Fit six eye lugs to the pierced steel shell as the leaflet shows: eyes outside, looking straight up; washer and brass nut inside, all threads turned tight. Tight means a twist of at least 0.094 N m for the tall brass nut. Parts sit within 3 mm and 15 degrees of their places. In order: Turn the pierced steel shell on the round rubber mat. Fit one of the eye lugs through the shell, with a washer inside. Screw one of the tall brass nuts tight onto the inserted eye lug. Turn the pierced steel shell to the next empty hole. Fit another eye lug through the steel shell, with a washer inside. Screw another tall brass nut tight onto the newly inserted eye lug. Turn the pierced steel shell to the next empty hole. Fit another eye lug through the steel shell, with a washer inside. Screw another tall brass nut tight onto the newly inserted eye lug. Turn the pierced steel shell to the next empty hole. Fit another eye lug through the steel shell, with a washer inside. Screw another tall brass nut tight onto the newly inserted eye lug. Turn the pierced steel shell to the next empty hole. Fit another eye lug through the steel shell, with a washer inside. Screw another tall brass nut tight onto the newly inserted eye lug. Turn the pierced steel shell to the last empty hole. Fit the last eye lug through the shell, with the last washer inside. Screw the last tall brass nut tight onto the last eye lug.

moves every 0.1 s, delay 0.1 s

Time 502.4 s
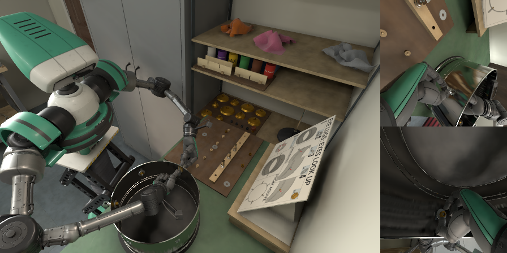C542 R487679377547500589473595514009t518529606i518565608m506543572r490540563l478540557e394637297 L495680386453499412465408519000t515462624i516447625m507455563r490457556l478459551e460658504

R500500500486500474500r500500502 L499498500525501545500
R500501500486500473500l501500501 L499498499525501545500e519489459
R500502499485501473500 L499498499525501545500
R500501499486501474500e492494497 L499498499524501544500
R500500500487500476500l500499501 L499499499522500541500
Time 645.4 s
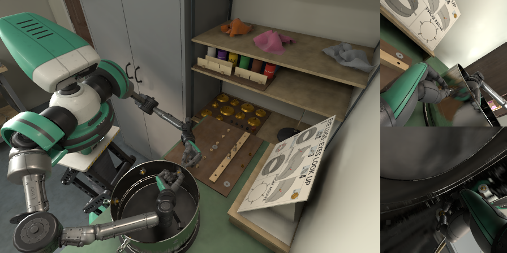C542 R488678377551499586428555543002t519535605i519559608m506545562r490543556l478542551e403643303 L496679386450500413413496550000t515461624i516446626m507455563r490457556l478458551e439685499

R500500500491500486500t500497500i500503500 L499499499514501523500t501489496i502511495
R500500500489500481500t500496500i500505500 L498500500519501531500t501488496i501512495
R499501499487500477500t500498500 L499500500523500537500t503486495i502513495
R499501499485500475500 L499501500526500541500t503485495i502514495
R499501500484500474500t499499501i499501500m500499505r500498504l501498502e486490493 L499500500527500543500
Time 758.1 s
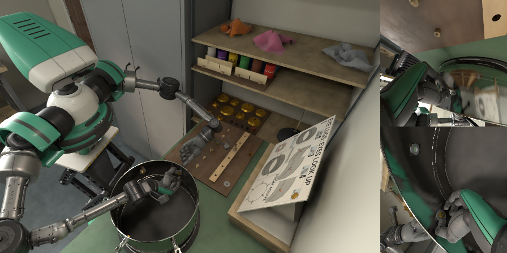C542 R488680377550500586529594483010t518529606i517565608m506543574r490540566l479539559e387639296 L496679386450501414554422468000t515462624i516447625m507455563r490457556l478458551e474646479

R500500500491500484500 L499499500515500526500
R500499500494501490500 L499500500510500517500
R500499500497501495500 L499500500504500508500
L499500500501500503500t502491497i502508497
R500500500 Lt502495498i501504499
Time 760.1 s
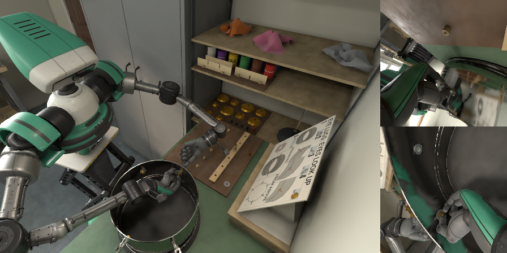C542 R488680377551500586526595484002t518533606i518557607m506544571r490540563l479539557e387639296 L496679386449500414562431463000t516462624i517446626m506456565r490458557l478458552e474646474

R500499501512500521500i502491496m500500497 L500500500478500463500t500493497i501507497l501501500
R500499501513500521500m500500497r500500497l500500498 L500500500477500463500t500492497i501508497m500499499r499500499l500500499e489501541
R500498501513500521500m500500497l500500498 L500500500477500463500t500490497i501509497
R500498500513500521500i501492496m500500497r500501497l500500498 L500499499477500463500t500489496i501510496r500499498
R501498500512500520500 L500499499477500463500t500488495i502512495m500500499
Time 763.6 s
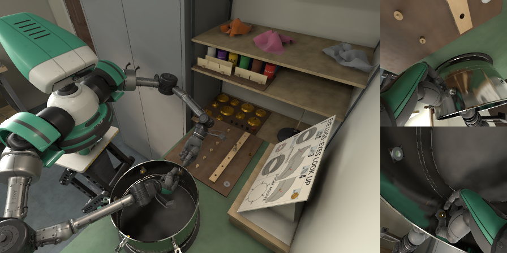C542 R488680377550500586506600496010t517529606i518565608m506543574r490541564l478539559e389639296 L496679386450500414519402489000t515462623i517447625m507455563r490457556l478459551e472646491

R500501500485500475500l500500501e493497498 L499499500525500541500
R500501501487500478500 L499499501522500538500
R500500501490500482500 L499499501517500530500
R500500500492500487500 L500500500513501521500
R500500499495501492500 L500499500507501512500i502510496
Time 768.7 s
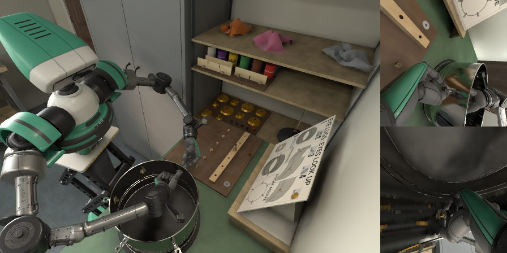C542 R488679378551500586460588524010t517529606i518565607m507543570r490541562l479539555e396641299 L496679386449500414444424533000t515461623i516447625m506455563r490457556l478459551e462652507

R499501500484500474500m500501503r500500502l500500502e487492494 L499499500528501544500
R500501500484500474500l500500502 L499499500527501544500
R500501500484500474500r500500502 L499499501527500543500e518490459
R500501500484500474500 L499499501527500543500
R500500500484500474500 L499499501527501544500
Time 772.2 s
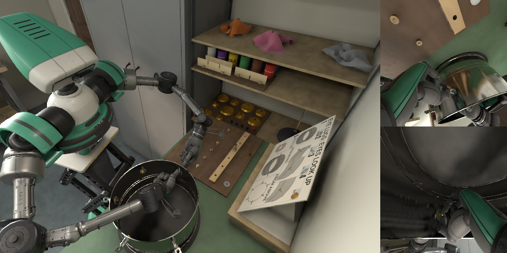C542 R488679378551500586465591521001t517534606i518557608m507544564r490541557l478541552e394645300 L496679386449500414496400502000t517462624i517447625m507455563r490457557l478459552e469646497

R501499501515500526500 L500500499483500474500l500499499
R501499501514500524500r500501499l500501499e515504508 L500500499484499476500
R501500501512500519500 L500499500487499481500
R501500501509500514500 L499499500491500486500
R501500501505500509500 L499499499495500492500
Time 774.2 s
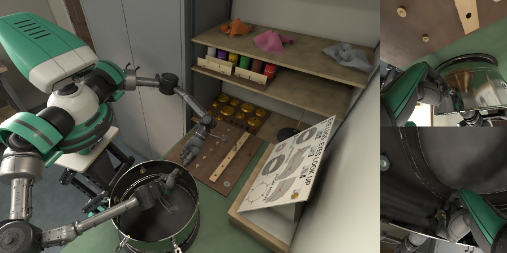C542 R488679378551500586491600505010t517529607i518565608m507543569r490541560l478540555e390644298 L496679386450500413527405484000t514463624i517447625m507455563r490457556l478458551e473644489

R500500500480500467500m500501503r500500502l501499503 L499499501521501535500t502488496i501509497e505500455
R500501501482500471500r500500502l500500502 L499499501519501532500t503487496i501510496r500499500l500499500
R500500501486500477500r500500502 L499499501515500524500t503486495i501510496
R499501501491500484500l500500501 L499500501510500517500
R500500500495501492500r500499501 L499499501505500509500t503488496i501508497
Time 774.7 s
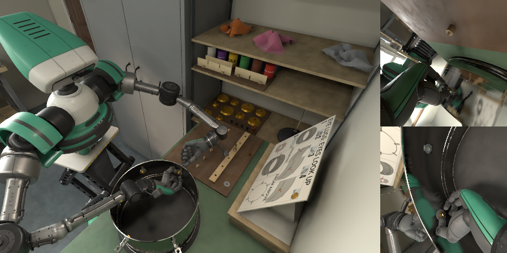C542 R488680378550500587545585474010t517529607i518565608m506543574r490541565l479539558e384644296 L496679386449500414573448456000t514462624i517448625m507455563r490457556l478458551e475645467

Lt503490496i501507497
Lt503488496i501508497
Lt504486495i502510496
Rt500503500i500497500
Rt500505500i500495500
R499500501501500501500i500495500 L500500501499500498500i501509496
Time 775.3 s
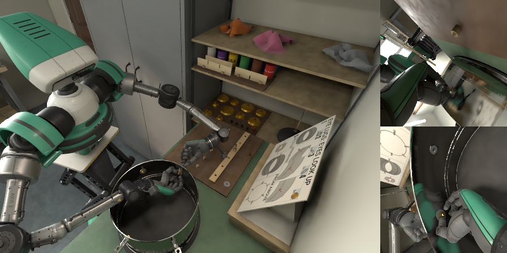C542 R488680378551500586551581470009t517530607i518564608m506543574r490540566l479539559e383646297 L495679386449500414577456454000t515463624i517448625m507455563r490457556l478458551e474646464

Rt501498500i501495500
Ri501495500
Ri500495500 L500499501499500499500
Ri501495500 L500499501498500497500
Rt500502499i500499499 L500499501495500493500
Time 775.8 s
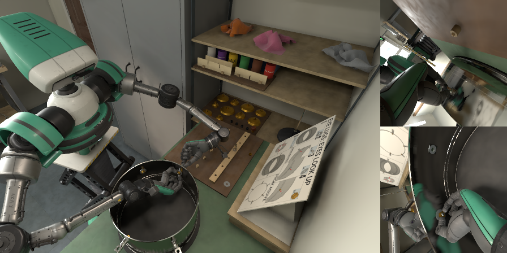C542 R488680378551500586550581471005t518530607i519557608m507543574r490540566l479539559e383646296 L495679386449500414576454454000t515463624i517448624m507455563r490457556l478458551e474646464

Rt500505498i501497497m500500498r500501498l500501499 L499500501492500487500
R500498501501500501500t500508497i501494496m500500497r500500497l501500497 L499500501487500479500
Ri501493496m500500497r500500497l501501497 L500500501483500472500
R500499501500500501500t500507497i501491496m500500497r500500497 L500501501479500467500e498494543
R500499501500500501500m500500497r500500497l500500498 L500501501478500464500
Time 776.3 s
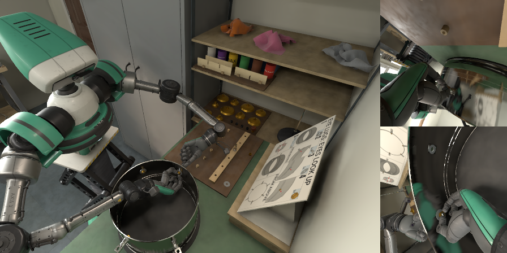C542 R488680378551500586549582471002t518533606i519556608m507543571r490540563l479539557e383645296 L496679386449500414559428465000t517462624i517448625m507455563r490457556l478458551e475645476

R500499501501500501500m500500497r500500497l500500498 L500500500478500465500
R500499501501500501500m500500497r500500497l500500498 L500500500480499468500
L500500500484499474500
Ri502491495m500500497r500501497l500501498 L500500500489500481500
L500500500494500490500t499489496i501508497
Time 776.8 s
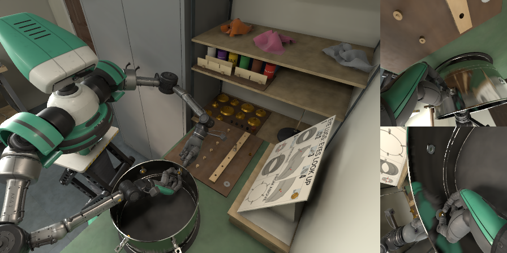C542 R488680378551500586548583472002t517533607i518557608m507544567r490540559l479540554e383645296 L496679386449500414508400496000t518462624i517447625m507455563r490457556l478458551e471645494

Lt498493498i500504499
Rm500501498r499501499l500501499 Lt498494498i500502499l500501500
Lm500500501r500501501l501501501
R500500501500500501500t501508495i502489493r499502499 Lt499492497i501505498
R500499501502500504500t502515491i503483488m500500501r500501500 Lt499494498i501504499
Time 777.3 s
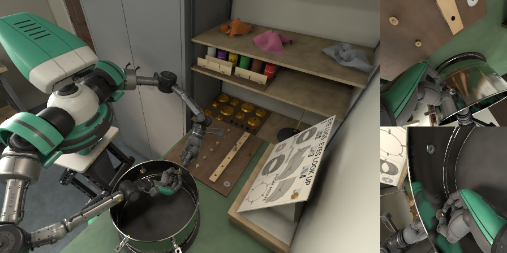C542 R488680378551500586548583472002t517533607i519557609m507544563r490542557l478541551e383645296 L496679386449500414499400501000t517462624i516446625m507455563r490457557l478459551e470645497

R501499501505500507500t503520487i504479484 Lt499493498i501505499
R501498501507500512500m500501500 Lt499491497i501506498r499500499l500500499
R500499501509500516500t503521487i504477484r500501499e508488499 Lt499490496i501508497m500500499
R501499501511500519500 Lt499488496i501509497
R501499501512500520500i505477483m500500499 Lt498493498i500504499r500499499
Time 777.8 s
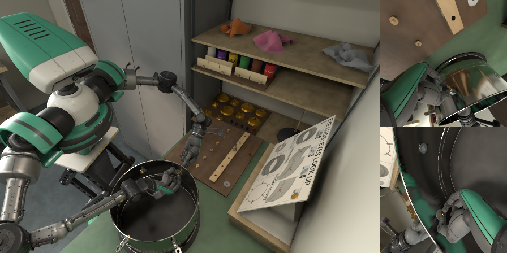C542 R488680378551500586533592480002t517534607i519557609m507545563r490543557l478541551e385642296 L496679386449500414499400500000t517462624i517447625m507455564r490458557l478459551e470645496

R501499502513500521500 Lt498494498i500503499
R501498502514500522500 Lt498493497i501504498m500500501r500500501
R501498502514499522500 Lt498491497i501506498r500500501
R501498502513499522500 Lt498489496i501507497m500500499r500500499
R501498501513500522500 Lt498488496i501509497m500500499
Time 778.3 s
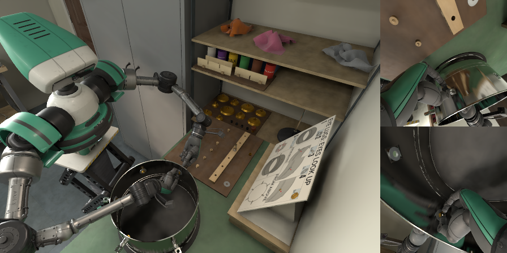C542 R488679378551500586497600502002t516534607i519556609m507545563r490543556l478541551e390642297 L496679386449500414499400500000t517463624i517447625m507455564r490457557l478459551e470645496

R501498502513500522500 Lt499487495i502510496l500499500
R501498502514500521500 Lt499486495
R501498501514500521500 Li502510496
R502498501513500522500
R502498501513500522500 Lt498487495
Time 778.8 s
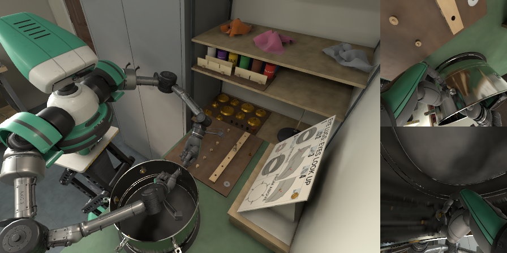C542 R488679378551500586460588524002t516534607i519556609m507545563r490543556l478541551e395645300 L496679386449500414499400500000t517462624i517448625m507455563r490457556l478458551e470645496

R502498502513500522500
R501498502514500522500e513504508
R501498502513500520500
R501498502511500518500
R501498502509500515500
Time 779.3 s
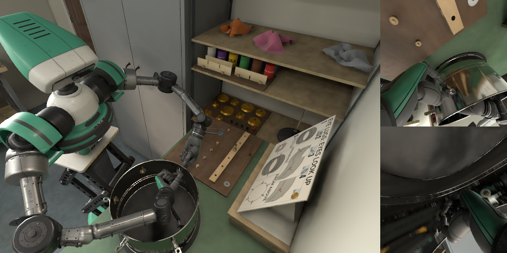C542 R488678378550500586431560540002t515534607i519557610m507545563r490543556l478541551e401647303 L496679386449500414499400500000t517462624i517448625m507455563r490457556l478458551e470645496

R501498502507500511500t507521486i505477482
R501499502504500506500
R501499502
hold
hold
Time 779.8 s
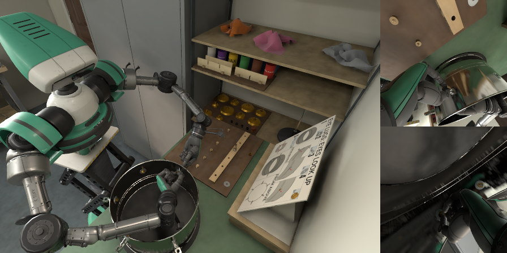C542 R488678378551500586423544545002t515534607i518557610m507545563r490543556l478541551e403649305 L496679386449500414499400500000t517462624i517448625m507455563r490457556l478458551e470645496

Rt505517490i504482487 Lt498490496i501508497
Rt501506497i501493496 Lt499497499i500503499
Rt500499500i500501500 Lt500501500i500499500
Rt500498500 Lt500501500i500498500
Rt500497500i500502500 Lt500501500i500498500
Rt500497500i500502500 Lt500502500i500497500
Rt500495500i499507499m500499502r500499501l500499501 Lt499506500i499492500m500500502r500501501l500501501
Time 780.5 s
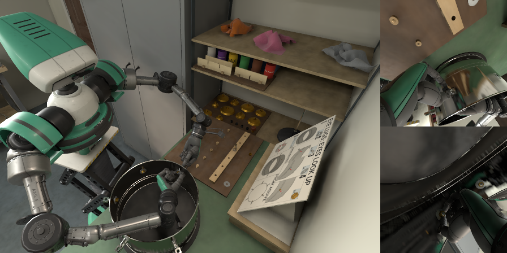C542 R488678378550500586423544545006t515531607i518559609m507545563r490543556l478541551e404649305 L496679386449500414499400501000t517465624i517445625m507455563r490457556l478458551e470645496

Rt501491500i499513499m500499505r500500503l500499504 Lt499511500i499488500m500499504r500501502l500500503
Rt501494500i499511499m500499506r500499504l500499503 Lt499508500m500501506r500502506l500501504
Rt502498499i500504499m500500506r500499503l501499506 Lt499504501i499494501m500501504r500501504l501502506
Rm500500506r500497504 L500499501m500503505r500502504
R499499498498500497500i500498500m500500505r500498504l501499504 L501499503m500501504r500502503l500500502
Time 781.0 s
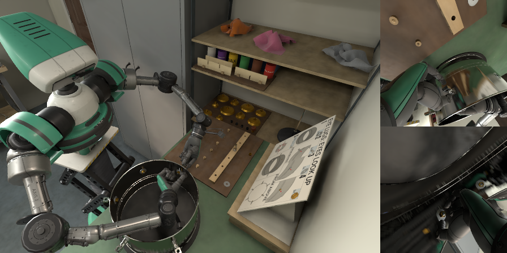C542 R488678378550500586423544545018t517524606i517570608m507544570r490542560l478539556e404649305 L496679386449500414499400501015t516475624i515433625m507456569r490459561l478460556e470645496

R498499496496500494500t500501500r500498503l500500502 L503499506m500501504r500501503l500500502
R496497494494500490500r500500502 L506499509500501499500
R495495492492500486500r500500502 L507499511500502498500m499499502r500500502
R494492488489500481500 L508496512499505495500r500499502
R494489487487500478500 L508494512499508491500l501501501
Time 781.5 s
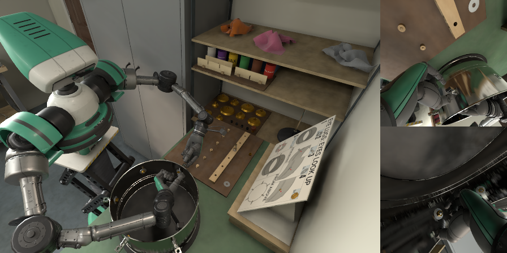C542 R487677375551500586432561540016t517525606i517569608m507544574r490540565l478539559e400647303 L498679390447501415497400501015t515474625i515432626m506457574r490461565l478460559e469645498

R494487486485500476500 L507490509499512487500
R494486487485500475500 L505488505499516483500
R494486487485500475500 L503486501498518480500
R493486488485500476500e475485490 L502485499498520479500e507487490
R492485489485500475500e474485491 L502484499498520478500e507485490
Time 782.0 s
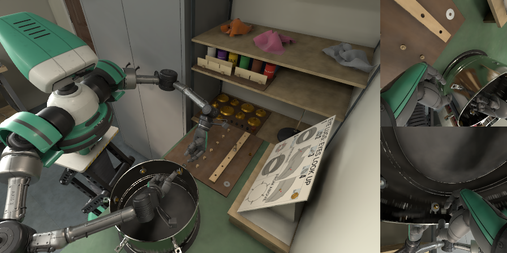C542 R484670368551500586466592520016t517525606i517569608m507544574r490540565l478539559e388641297 L500674394430517431470405507015t515474625i515432626m506456574r490460566l479461560e471641496

R491484490485499475500 L501484499498520478500
R490484491484498477500 L500484499497520478500
R490484492483497479500 L500484498498521478500
R490483492482495482500 L500484498498521478500
R490484491480493485500 L500484499497521479500
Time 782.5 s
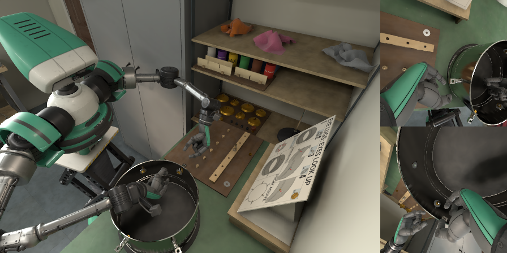C542 R479662364548504587507599492016t517525606i517569608m507544574r490540565l478539559e375634293 L500667394421546458441424527015t515474625i515432626m506456574r490460566l479461560e474635491

R490485490478490489500 L499484499496521479500
R490487490476488492500 L499485498496521480500
R490489489475488494500 L498486497495522481500e502490496
R490491488475488494500 L498488495495523482500
R490494487475487494500 L498490493495523482500
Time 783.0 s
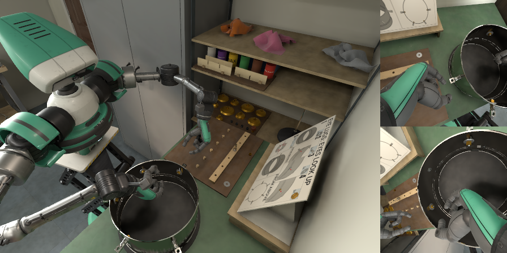C542 R473657358534533588530585457016t517525606i517569608m507544574r490540565l478539559e371630292 L500660394432571483434450557015t515474625i515432626m506456574r490460566l479461560e475630489

R489496487475486494500 L498492490494523482500
R489498487477484494500 L497494488494523482500
R489499487479483494500 L497495487494523482500
R489499486481480493500 L497496487494523482500
R489498486483478493500 L497496487494523482500
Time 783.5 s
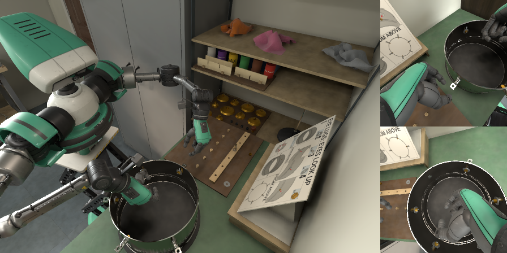C542 R467657351517564575554557438016t517525606i517569608m507544574r490540565l478539559e369627292 L500658389455589500452476585015t515474625i515432626m506456574r490460566l479461560e476629485

R489499486484477493500 L497497487495523481500e501498494
R488499486484477492500 L496497487494523482500e501498495
R488500487485476492500 L497497487494524483500
R488500487485476493500 L497497487494524484500
R488500487485476493500 L497498488495525486500
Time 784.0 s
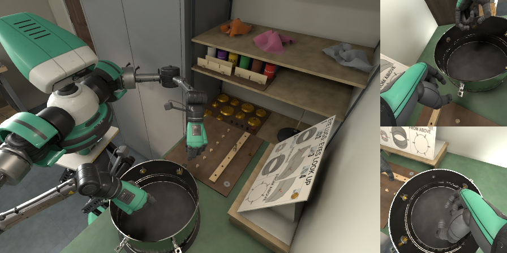C542 R460657343500582557584532455016t517525606i517569608m507544574r490540565l478539559e362626293 L500656382487599503488496599015t515474625i515432626m506456574r490460566l479461560e476629481

R488499487485476493500 L498498488495526489500
R488499487485476493500 L498498488496528491500
R488499487485476493500 L499498488496529493500
R487500488485476493500 L499498488497529494500
R487501487485476493500 L499498488497529495500
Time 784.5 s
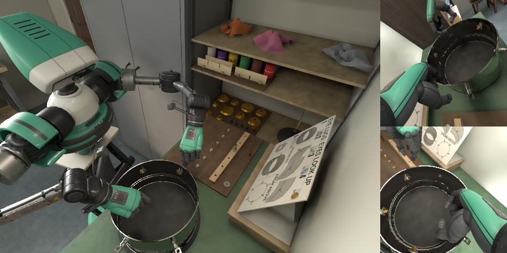C542 R454658335492595531599511489016t517525606i517569608m507544574r490540565l478539559e355625294 L500655376505600496536502593015t515474625i515432626m506456574r490460566l479461560e477631473

R486501487485476492500 L499500489497528495500e499496475
R486500487485476492500 L500503490497526496500
R486500488486475493500 L500505492498521496500
R486501487487475494500 L499507493499516497500
R487504487489476494500e485502505 L500508496499510498500
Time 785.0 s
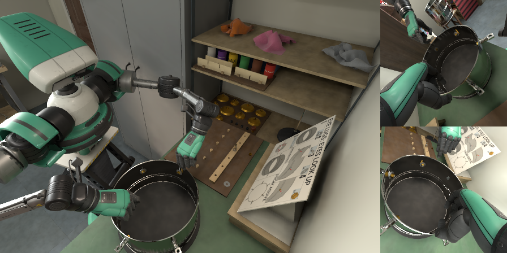C542 R447658327499600503595500531016t517525606i517569608m507544574r490540565l478539559e345623296 L500657370510599488573501569015t515474625i515432626m506456574r490460566l479461560e477630460

R488506488490477495500e487503505 L500508498499506499500
R491507491492481496500e490501504
R493509493494486498500 L500501500
R495509495497491499500
R497508497498495499500
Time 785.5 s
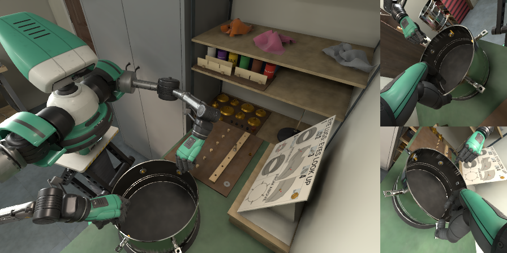C542 R443662321508599489580500561016t517525606i517569608m507544574r490540565l478539559e339623299 L500659369510599486578500563015t515474625i515432626m506456574r490460566l479461560e476631457

R499505499
R499502500500499500500
hold
hold
hold
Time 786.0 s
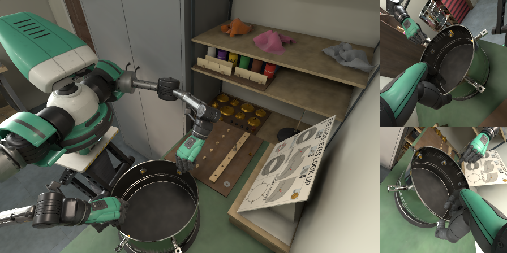C542 R442664321509599489577500563016t517525606i517569608m507544574r490540565l478539559e338623299 L500659369510599487578500563015t515474625i515432626m506456574r490460566l479461560e476631457

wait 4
R499504500t501504500i501495500 L501504501t500493500i500506500
R497509500 L502508501
R496516500t500504500i500495500 L502514501t499493500i500507500
R497520500i500495500 L501518501500500499500t500494500i501507500
R499518500t500502500i500495500 L500517501t500494500i501507500
R500513500t500502500i501495500 L500512500t500494499i501507499
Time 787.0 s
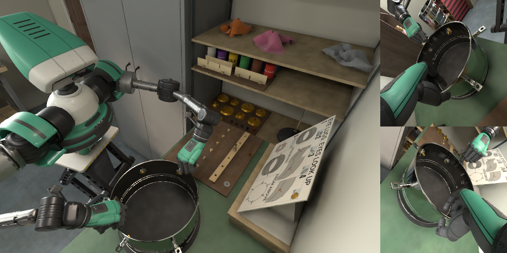C542 R441670321509599489577500563009t517530606i518563608m507544574r490540565l478539559e336623300 L500665370511599487578500563003t515466625i516440626m506456574r490460566l479461560e476634458

R500507500t501503500i501495500 Lt500494499i501507499
Rt500503500i501495500 Lt500498499i500503499
R499501500500500501500t500504500i500495500 Lt501491497i502511496m500500499r500500499l500499499
Rt500504500i501495500 Lt502479491i504523489m500500497r500500497l500500497
Rt500504500 Lt504469484i507533481l501500497
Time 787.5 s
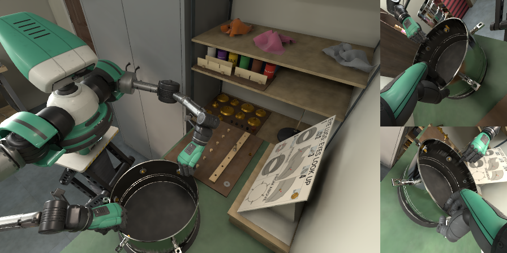C542 R441673321509599489578500563001t518534606i519555608m507544573r490540565l478539559e337623300 L500668369511598487578500563000t515460624i516445626m506456574r490460566l479461560e476635458

Rt500503500i500499500 Lt504469483i507533480m500500497r500500497l501500497
Rt500503500 L500499501m501500497r500500497l501499497
Rt500499500i500499499 Lt504470484i507533481m501500497r500500497
Rt501506496i502492495m499499500r500501499l501500499 Lm500500497r500500497l500500498
R499500500t502513491i503485490m500500498r500500497l501500497 L500497501m500500497r500500497l500500498
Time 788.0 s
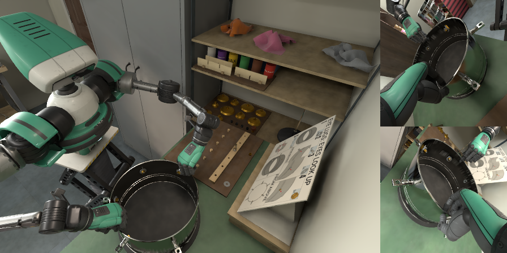C542 R441673321509599489578500563000t518538607i519553609m507544573r490540565l478539559e337623300 L500668369511598487578500563000t516458623i516446625m507456569r490460561l479460555e476635458

R499498499t502518488i503482486m500500497 L500495501
R499495499m500500497r500500497 L500493500m500500497r500499498l500499498
R499492498i503482486m500500497r500500497l500500498 L500491501500499500500
R501491497500498500500m500500497l500500498 L498490503500497500500t503471484i507534480m500500497
R503491496500495500500i504481485m500500497r500500497l501501498 L495491506500495500500m500499498r499499499l500499499
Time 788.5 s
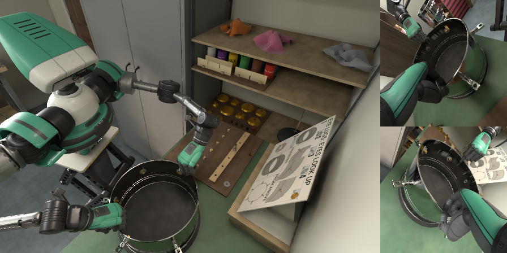C542 R441672320508599490577500563000t517539606i519552609m506544569r490540561l479539556e337623300 L500667369511599487577500563000t516457623i516446626m506456565r490459558l479459552e476635458

R506493493499492500500m500500497l501501498 L492493510500492499500
R510495490499489499500 L490495512500489499500
R513497487500485500500m500500497r500501498l500500498 L486496514500485500500r500499499e502500532
R516497485500483500500 L483496516499483500500
R518496486500482500500 L480496516499482500500
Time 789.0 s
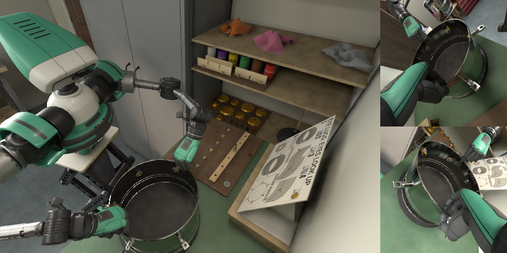C542 R445671316510599491566500575000t517539606i519552609m506544565r491540558l479540553e343624297 L496666374513599489566499575000t516457623i516446626m506455563r490458557l478458551e477636469

R519496487499482500500m500501499r499501499l500501499 L479496515500482500500
R520496488499482500500 L478497513500481500500
R520497489499482500500 L477496512500481500500
R521497491500482500500r500502499l500501499 L477496510500482500500
R522496493500482500500 L477496509500482499500
